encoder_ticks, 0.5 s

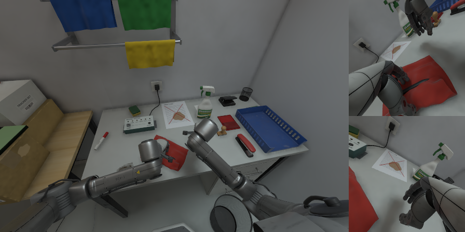R joints 13 21 -28 121 -4 -99 52, 552 -234 814, 0 0 -100, 94 -34 0, 35, tips 14 25 134, 25 76 136, 6 76 135, -11 77 131. L joints 37 25 -71 113 12 -79 61, 511 -33 762, -2 2 -100, -90 44 3, 61, tips 12 -10 134, 25 -87 135, 7 -87 135, -11 -88 131. Torso joints 708. Base. Head -11 43. Camera 136 -17 1412, 72 -15 -68, -20 -98 0
2196,2288,1735,3428,1997,923,2641,35,14,25,134,25,76,136,6,76,135,-11,77,131,2469,2327,1244,3339,2180,1145,2739,61,12,-10,134,25,-87,135,7,-87,135,-11,-88,131,708,0,0,2048,1918,2536

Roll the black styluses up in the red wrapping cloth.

2196,2288,1734,3428,1997,923,2641,36,14,26,134,25,76,135,6,77,135,-11,77,131,2482,2340,1267,3367,2198,1128,2732,51,13,-18,134,25,-82,135,7,-82,135,-11,-83,131,708,0,0,2048,1917,2536
